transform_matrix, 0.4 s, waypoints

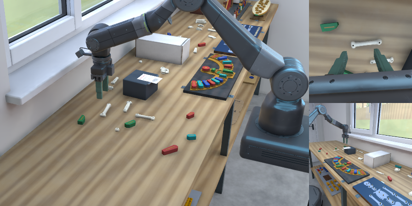R 717 66 94, -1 0 -100, 13 -99 0, 58. Base. Camera 35 1392 833, 30 -83 -47, -94 -35 3
matrix: 0.991 0.133 -0.008 0.717 0.133 -0.991 -0.003 0.066 -0.009 0.002 -1.000 0.094; gripper: 0.058
base: 0.000 0.000 0.000

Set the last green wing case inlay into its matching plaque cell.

matrix: 0.990 0.141 -0.005 0.759 0.141 -0.990 0.004 0.151 -0.004 -0.005 -1.000 0.059
base: 0.000 0.000 -0.001
